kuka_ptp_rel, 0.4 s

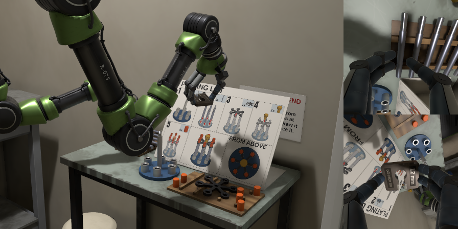R joints 15 17 127 9 -104 -160, 530 -282 1103, 8 29 -95, -92 38 4, 57, tips 0 -37 144, 12 37 146, -12 37 146. L joints -29 5 104 -25 -68 -148, 539 24 908, 14 1 -99, 99 3 14, 18, tips 0 18 146, 12 -17 146, -12 -17 146. Torso joints 669. Camera -467 -916 1389, 77 58 -28, 61 -80 3

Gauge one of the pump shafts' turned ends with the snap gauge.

R: GRIP(42.9)
L: PTP_REL {A1 0.21, A2 -0.59, A3 -3.42, A4 -0.51, A5 4.05, A6 1.87}
L: GRIP(18.4)
